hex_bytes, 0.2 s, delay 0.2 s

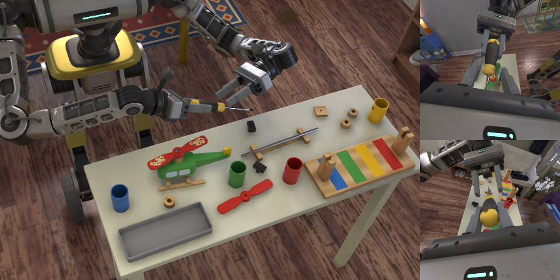R 52 1069 927, 88 38 29, 45 -44 -78, 33. L 112 1068 959, -78 26 -56, -43 43 79, 49. Base. Camera 1308, 5 79 61, 100 -7 0

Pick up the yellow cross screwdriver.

7D38A970B8616EA857CB382274483F6B074071A8EA800800800
